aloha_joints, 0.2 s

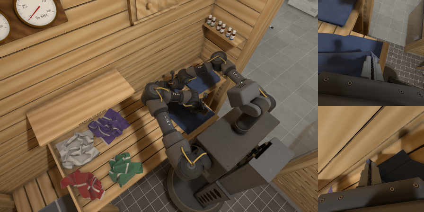R joints 88 17 -114 89 -31 -46 -12, 707 -78 94, 79 16 -59, -15 -88 -45, 5. L joints 98 -8 -105 120 -44 -24 -54, 318 -162 136, 5 -57 -82, -100 -9 0, 4. Torso joints 719. Base. Camera 3 487 1189, 41 -34 -85, -61 -80 2
[1.712, -0.134, -1.841, 2.102, -0.763, -0.415, -0.947, 0.03, 1.534, 0.304, -1.988, 1.560, -0.533, -0.803, -0.202, 0.04, 0.719, 0.000, 0.000, 0.000]

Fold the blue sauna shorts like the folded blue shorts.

[1.688, -0.196, -1.873, 2.016, -0.752, -0.387, -0.993, 0.00, 1.502, 0.352, -1.992, 1.565, -0.426, -0.780, -0.203, 0.00, 0.720, 0.000, 0.000, 0.000]
